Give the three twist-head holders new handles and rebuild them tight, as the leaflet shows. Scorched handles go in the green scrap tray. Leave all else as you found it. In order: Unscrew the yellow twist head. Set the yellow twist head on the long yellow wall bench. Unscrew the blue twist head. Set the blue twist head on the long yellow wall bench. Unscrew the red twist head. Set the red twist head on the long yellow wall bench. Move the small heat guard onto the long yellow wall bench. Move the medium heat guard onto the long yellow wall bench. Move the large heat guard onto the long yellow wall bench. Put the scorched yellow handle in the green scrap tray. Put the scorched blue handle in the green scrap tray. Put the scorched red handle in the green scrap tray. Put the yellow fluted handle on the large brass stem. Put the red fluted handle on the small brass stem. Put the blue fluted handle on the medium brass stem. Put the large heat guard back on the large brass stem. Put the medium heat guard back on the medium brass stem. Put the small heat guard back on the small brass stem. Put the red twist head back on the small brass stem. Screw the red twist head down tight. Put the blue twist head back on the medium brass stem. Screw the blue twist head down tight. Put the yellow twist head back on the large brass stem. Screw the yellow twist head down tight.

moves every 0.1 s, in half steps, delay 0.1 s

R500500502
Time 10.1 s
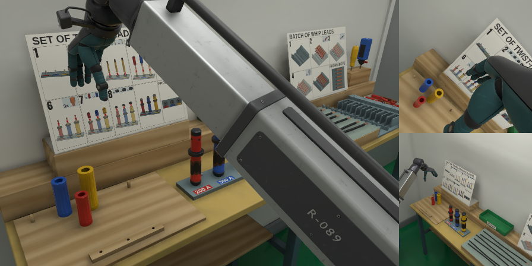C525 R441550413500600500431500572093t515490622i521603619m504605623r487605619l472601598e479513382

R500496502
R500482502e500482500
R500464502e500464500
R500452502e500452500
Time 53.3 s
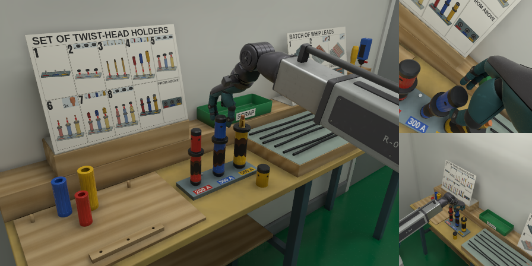C525 R517592472500600499441501581044t515517622i524576623m507576623r492532578l482533571e550546432

R506500469t501500500
R484500472500500500500
R470502473t502498500
R466502472t501499500i500492500
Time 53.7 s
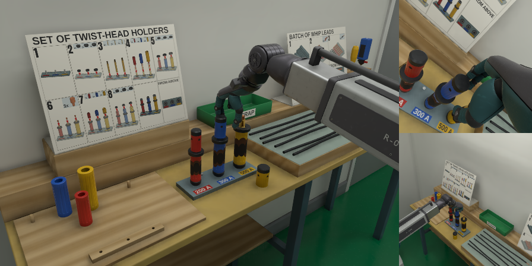C525 R520591467500600500442500581044t514520622i523582623m507576623r492532578l482533571e553547426

R466500472i500491500m500499500
R466500484i500492500m500494499
R466500500i500498500m500491499
R477500529i500502500m500493499
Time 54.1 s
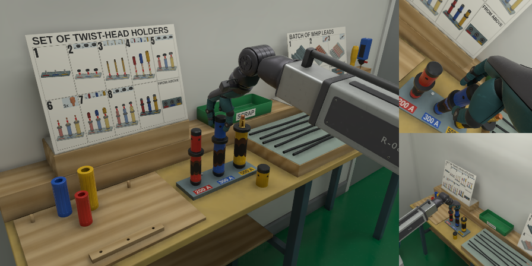C525 R513592462500600500441500581043t515519622i524574623m506580623r492532578l482533571e547547423

R490500548m500499500
R507500543m500501500
R522500530
R529500525m500501500
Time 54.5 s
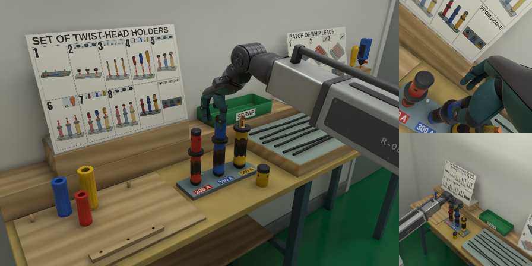C525 R510591469500600499441501581043t518517622i524576623m506575623r492532578l482533571e544546430

R533500524t493504499
R541502509t492508499
R545502488t493510499
R529500474t498504500
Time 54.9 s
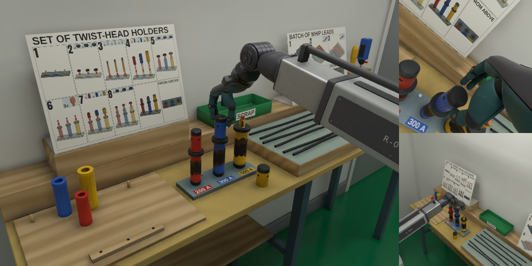C525 R517591472500600500441500581044t515517622i524576623m506576623r492532578l482533571e550546432

R506498469t501500500
R484500472t502498500
R470500473
R464500472t501499500i501492500
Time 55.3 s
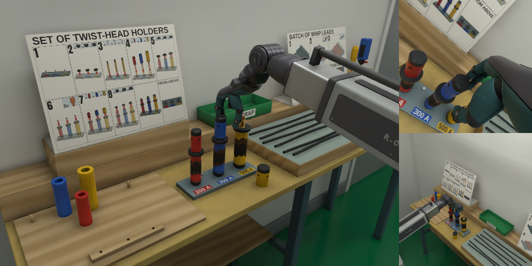C525 R520591467500600500442500581044t514520622i523583623m506576623r492532578l482533571e553547426

R464500472i500490500
R466500484i500492500
R468500502i500499500m501491499
R477502529i500502500m500493499
